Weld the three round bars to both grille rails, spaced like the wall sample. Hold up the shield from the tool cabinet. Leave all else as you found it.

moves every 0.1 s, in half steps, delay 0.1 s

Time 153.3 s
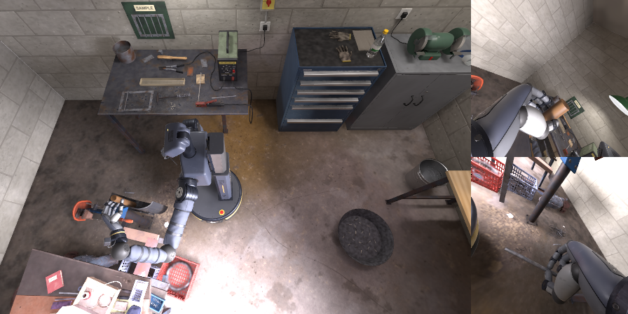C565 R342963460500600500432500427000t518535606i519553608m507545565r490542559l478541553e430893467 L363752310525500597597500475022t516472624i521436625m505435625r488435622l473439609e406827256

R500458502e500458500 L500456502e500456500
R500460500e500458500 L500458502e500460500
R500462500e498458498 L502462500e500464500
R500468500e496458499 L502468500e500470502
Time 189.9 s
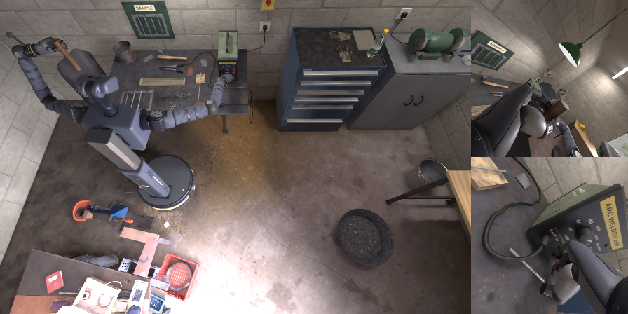C565 R481854574537592516496484599010t518529606i518565608m506543574r490540566l479539559e456789468 L257713510592500462462500408022t515471624i519435625m505435625r486435621l473439609e197788475

hold
hold
R503514504498502500500
R507528507
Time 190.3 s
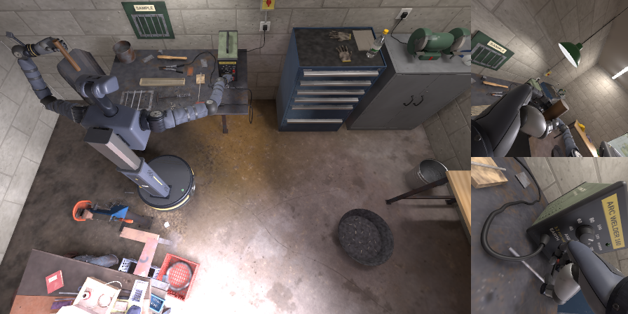C565 R481855574537591516496484599010t518529606i518565608m506543574r490540566l479539559e455789468 L257713510592500462462500408022t515471624i519435625m505435625r486435621l473439609e197788475

R509534509496500501500
R509532509496500501500
R509528507498502498500
R509524503
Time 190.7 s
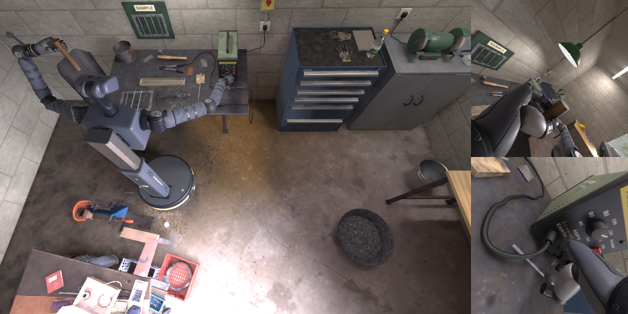C565 R482861576537592513497487599010t518529606i518565608m506543574r490540566l479539559e452792472 L257713510592500462462500408022t515471624i519435625m505435625r486435621l473439609e197788475

R506522501e490504514
R508526499498500500500
R510532498m500501501
R512538498t500504500i500496500
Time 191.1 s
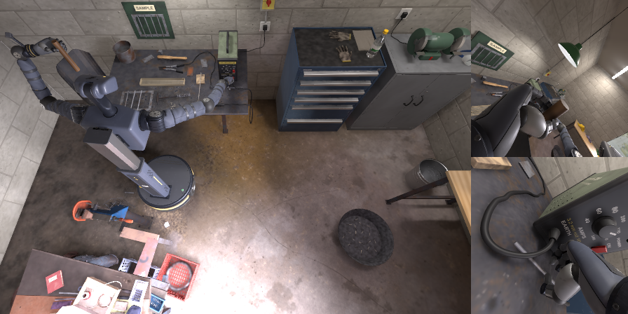C565 R483863577538591515497485599010t518529606i518565608m506543574r490540566l479539559e450793475 L256713509592500462462501408022t515471624i519435625m505435625r486435621l473439609e197788475

R512538498t500505500i501495500m500501501
Ri501495500
Ri501495500
Rt500501500i500495500
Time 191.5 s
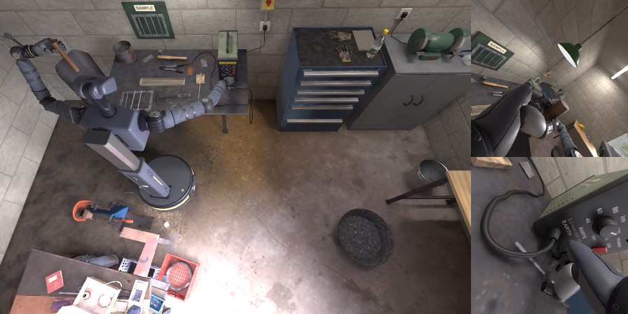C565 R483864577539590517496483599003t518534606i518561608m506542573r490540565l479539559e449794475 L255713508592500462462501408022t515471624i519435625m505435625r486435621l473439609e197788475

Rt500501500i500495500
Rt500502500i500495500
Rt500503500i501495500
Rt500503500i501495499
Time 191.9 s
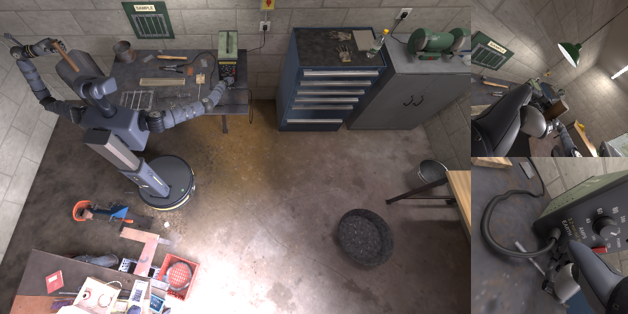C565 R483864577540590517496483598000t518535606i519555608m506542572r490540565l479539559e450794475 L255713508592500462462501408022t515471624i519435625m505435625r486435621l473439609e197788475

Rt500503500i501495499
Rt500504500i501496499
Rt500504500i500497499
Rt500505499
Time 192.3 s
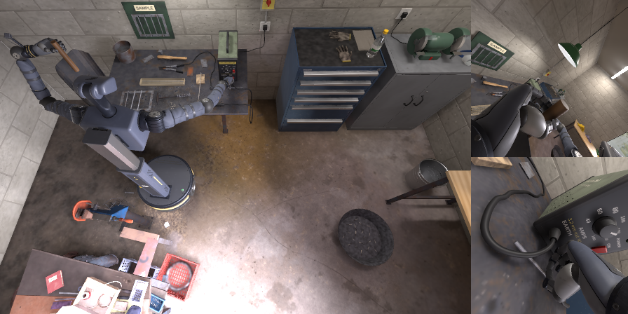C565 R483864577540590518496483598000t517538607i520550608m506542572r490540565l479539559e450794475 L255713508592500462462501408022t515471624i519435625m505435625r486435621l473439609e197788475

Rt500506499
hold
Rt501506499
Rt501507499
Rt501503498i501497498
Rt501505496i501495496m500502499r500501499l500500499
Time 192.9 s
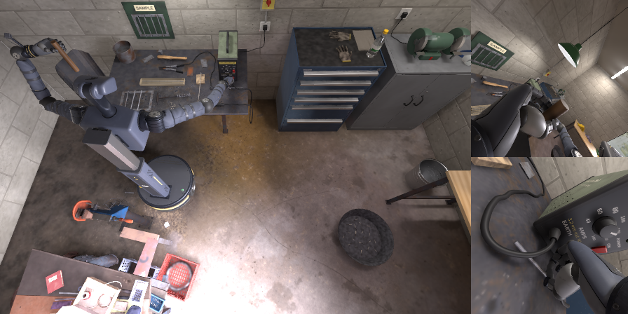C565 R483864577540590518496483598000t517541609i519552609m506542572r490540565l479539559e450794475 L255713508592500462462501408022t515471624i519435625m505435625r486435621l473439609e197788475

Ri501494496m500501498r500501498l500500497
Rm500500498r500500497
Rm500501498r500500497l501500498
Rl501501498
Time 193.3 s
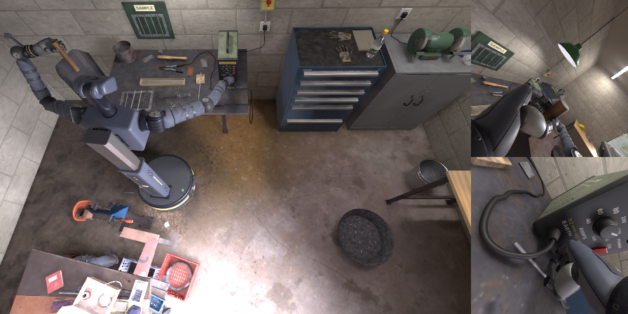C565 R483864578540590517496483598000t517541607i519551608m506542568r491539562l479539556e449794476 L255713509592500462462501408022t515471624i519435625m505435625r486435621l473439609e197788475

Rm500501499l500501498
Rm500502499r499501498
Rl500501499
hold
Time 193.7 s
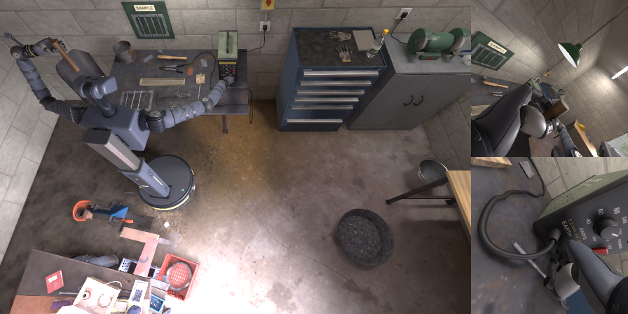C565 R483864578539590516496484599000t517541607i519551608m506544566r491540561l479541554e449794476 L255713509592500462462501408022t515471624i519435625m505435625r486435621l473439609e197788475

Rl500500499
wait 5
Lt503463483m499510496r501504499
hold
hold
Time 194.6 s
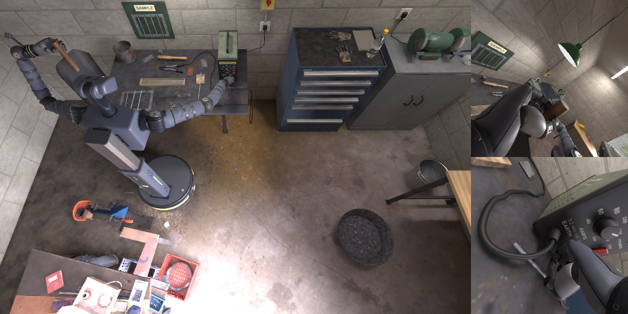C565 R483864578539590516496484599000t517541607i519551608m506544566r490540561l479541553e449794476 L255713509592500462462501408022t514471624i519435625m504435625r486435621l473439609e197788475

hold
hold
hold
hold
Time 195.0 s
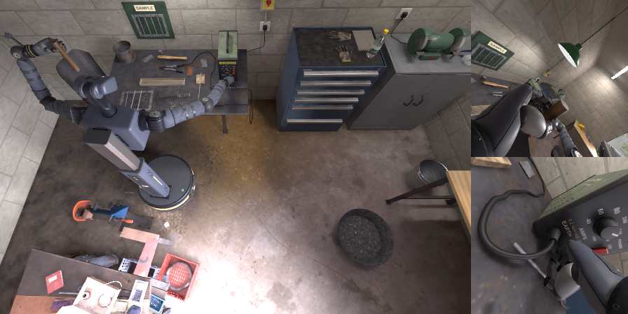C565 R483864578539590516496484599000t517541607i519551608m506544566r490540561l479541553e449794476 L255713509592500462462501408022t514471624i519435625m503435625r487435622l473439609e197788475

hold
hold
hold
hold
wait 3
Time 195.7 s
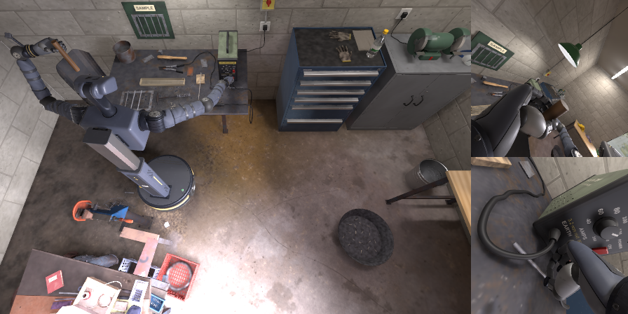C565 R483864578539591516496484599000t517541607i519551608m506544566r490540561l479541553e449794476 L255713509592500462462501408022t514471624i519435625m503435625r487435622l473439609e197788475

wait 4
R508534489
R506520485
R501502482
R496484476r500501498
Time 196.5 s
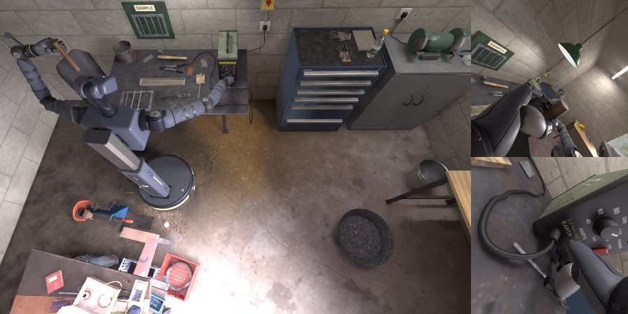C565 R483863578539591516496485599000t517541607i519551608m506544566r490540562l479541553e450793475 L255713509592500462462500408022t514471624i519435625m503435625r487435622l473439609e197788475

R493464471
R492444459r500501498
R491444445 Lt506463484i501522492m501510497
R496456446
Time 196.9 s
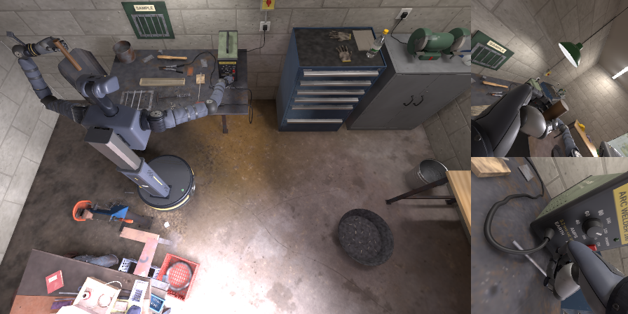C565 R482855570538592513498487599000t517541607i519551608m506544566r490542559l479540553e458787463 L257712510592500461461500408022t514471624i519435625m503435625r487435622l473439609e197788475

R498472460t501504498i501498498m500500501r500500501l500500501
R501486478t501503498i501499498m500499502r500499502l500500502
Rm500499503r500499502
Rm500500502
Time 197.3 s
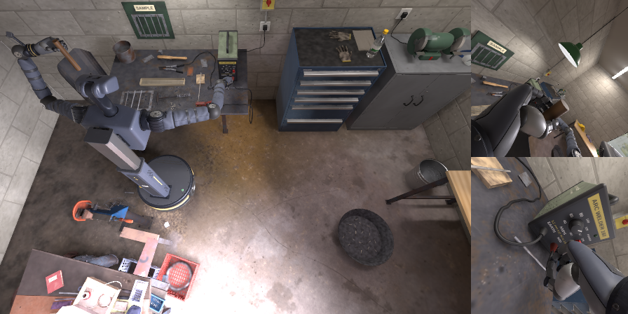C565 R482850563538592513498487599000t517541607i520552608m506544567r490541560l478540554e461784456 L257712510592500461461500408022t514471624i521435625m503435626r487435622l473439609e197788475

hold
Rm500500499
Rt500499503i499503506m500500499
R500500500t499483514i497520516m500500501
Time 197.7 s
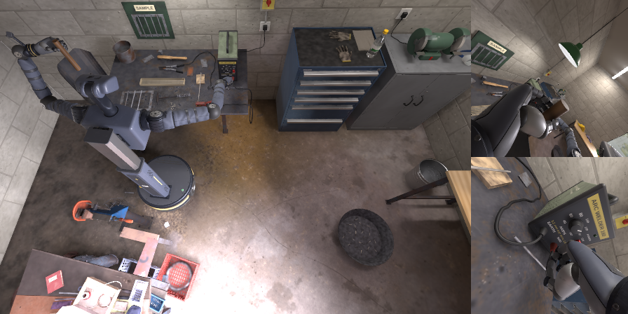C565 R481850563537592513498487599000t517542607i520553608m506544569r490541561l478540555e461784456 L257713510592500462462500408022t514471624i521435625m503435626r487435622l473439609e197788475

Rt498464518i496541517m500500504r500500502l500500501
Rt496456512i497543508m500500505r500499503l500500502
Rt500464502i499527499m500500504r500499503
Rt500481497i500513496r500500502l500500502
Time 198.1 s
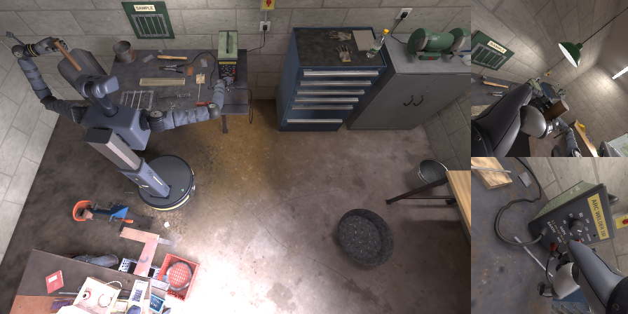C565 R481850563537592513498487599046t515507626i515593627m506543572r490541563l478540556e461784456 L257713510592500462462500408022t514471624i521435625m503435626r487435622l473439609e197788475

Rt501492498r500500502
hold
Rt500499500l501499502
Rt500502500i500499500
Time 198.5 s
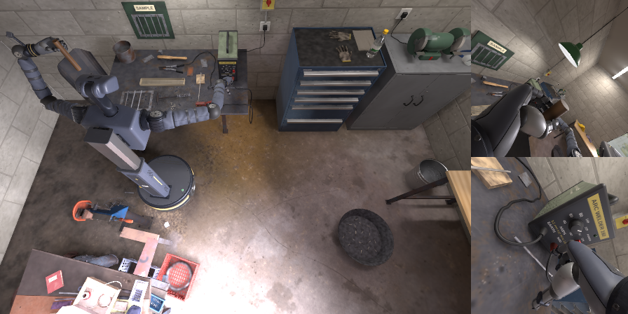C565 R481850563537592513498487599070t515488623i515601625m506544574r490540566l478540558e461784456 L257713510592500462462500408022t514471624i521435625m503435626r487435622l473439609e197788475

Rt500510501i500491500
Rt500514502i500490500
R500502500t500513501i500492499
R498502502500502500500i500491499
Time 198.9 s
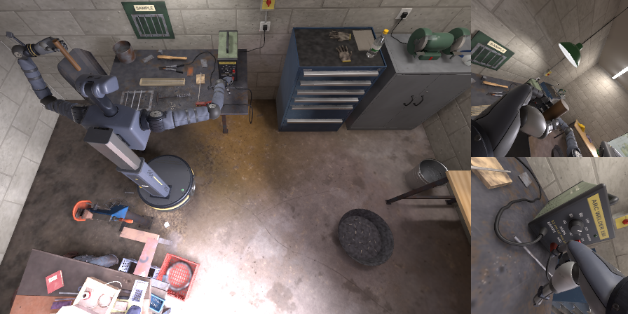C565 R481850563537592513498487599053t515500626i515591626m506544574r490540566l479539560e461784457 L257713510592500462462500408022t514471624i521435625m503435626r487435622l473439609e197788475

R499500504t500505499i500489500
R499500504500502502500t500510500i500488500
R499500504500504502500t500511500i500488500
R499502506t500509500i500488500
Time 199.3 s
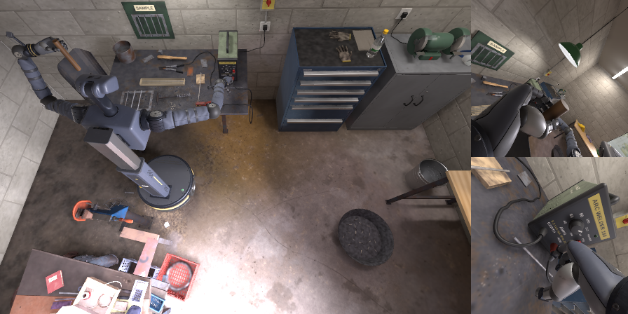C565 R481850564537592512499487599036t515510625i515577625m506544574r490540566l479539560e461784458 L257713510592500462462500408022t514471624i521435625m503435626r487435622l473439609e197788475

R497502507500504500500t500509500i500493500
R497502507500504500500t500509500i500495500
R497502509500504500500t500510500i500497500
R497502509500504502500t500502499i500496499
